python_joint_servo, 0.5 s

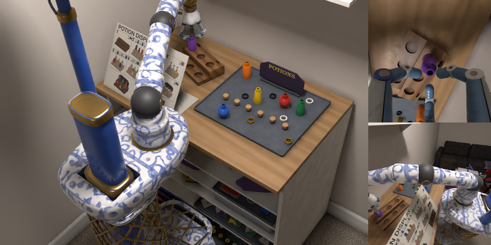R joints -33 66 -19 38 18 75 38, 647 293 129, 4 2 -100, 95 -30 4, 32, tips 0 -25 132, 21 11 132, -20 12 132. Torso joints 587. Base. Camera -718 -935 1409, 50 49 -71, 65 -76 -7
arm.servo_j([-0.569, 1.151, -0.333, 0.661, 0.313, 1.314, 0.661])
arm.gripper.move(0.032)
arm.move_thumb(0.000, -0.025, 0.132)
arm.move_index(0.021, 0.011, 0.132)
arm.move_middle(-0.020, 0.012, 0.132)
torso.move(0.587)
base.move(0.000, 0.000, 0.000)

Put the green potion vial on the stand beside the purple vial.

arm.servo_j([-0.469, 0.924, -0.329, 1.077, 0.294, 1.145, 0.443])
arm.gripper.move(0.035)
arm.move_thumb(0.000, -0.026, 0.133)
arm.move_index(0.022, 0.012, 0.133)
arm.move_middle(-0.022, 0.012, 0.132)
